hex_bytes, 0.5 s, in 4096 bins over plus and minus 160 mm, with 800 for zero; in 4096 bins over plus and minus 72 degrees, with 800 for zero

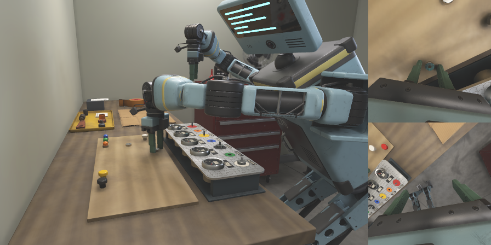R 46 75 1239, 0 100 0, 18 0 98, 110. L -102 309 884, 0 100 0, 47 0 88, 38. Base. Camera 1152, 0 24 97, 100 0 0

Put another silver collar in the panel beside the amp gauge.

8008008008008008000008007FE80B800800800FF4800800800
